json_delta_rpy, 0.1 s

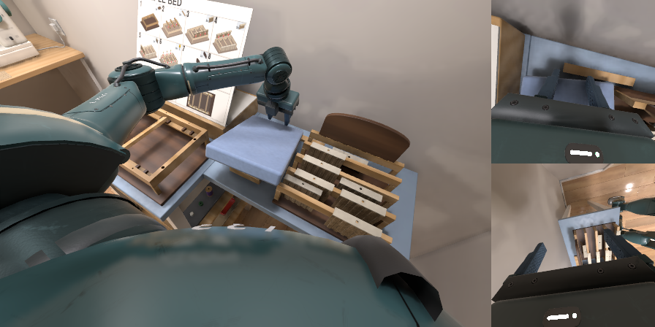R 548 -258 350, 0 0 -100, -100 0 0, 110. L 587 213 63, 34 -1 -94, -1 -100 1, 50. Base. Head 31 52. Camera 94 39 468, 53 32 -78, 52 -85 0

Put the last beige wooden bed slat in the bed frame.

{"left": {"position": {"x": 0.3, "y": -1.1, "z": -0.2}, "rotation": {"roll": -0.1, "pitch": 0.1, "yaw": -0.8}}}
